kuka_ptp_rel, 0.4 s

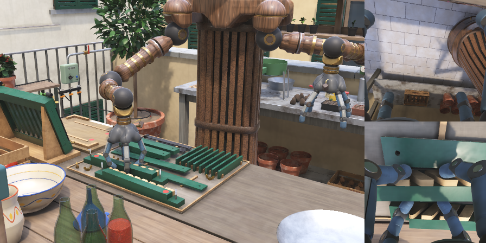R joints 37 61 -79 85 60 -96 9, 749 -192 46, 0 0 -100, 83 56 0, 71, tips 0 -44 179, 45 0 179, 0 46 178, -46 0 179. L joints 105 81 -83 130 88 -101 154, 395 550 244, 0 0 -100, 63 -77 0, 195, tips 0 110 179, 110 0 179, 0 -110 179, -110 0 179. Torso joints 397. Base. Camera 2086 582 728, -89 -35 -31, -37 93 1

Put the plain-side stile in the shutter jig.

R: PTP_REL {A1 -0.01, A2 0.13, A3 0.14, A4 0.11, A5 0.12, A6 -0.20, A7 0.06}
R: GRIP(48.7)
R: SET_thumb({thumb_x 0.0, thumb_y 10.3, thumb_z -3.7})
R: SET_index({index_x -13.9, index_y 0.5, index_z -4.9})
R: SET_middle({middle_x 0.5, middle_y -12.8, middle_z -4.2})
R: SET_ring({ring_x 13.4, ring_y -0.5, ring_z -4.5})
